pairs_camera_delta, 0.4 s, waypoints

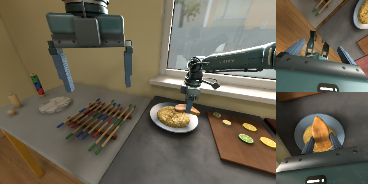R 240 75 539, 0 90 44, -28 42 -86, 51. L -82 -19 238, 0 89 45, 98 -9 18, 110. Base. Camera 409, 0 -89 -45

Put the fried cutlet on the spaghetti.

R: position x=-40 y=+8 z=+49 rotation rx=+0.4 ry=-0.4 rz=+0.4 grip=-1 | L: position x=+0 y=+0 z=+0 rotation rx=+0.0 ry=+0.0 rz=+0.0 | base forward=+0 left=+0 turn_left=+0.0
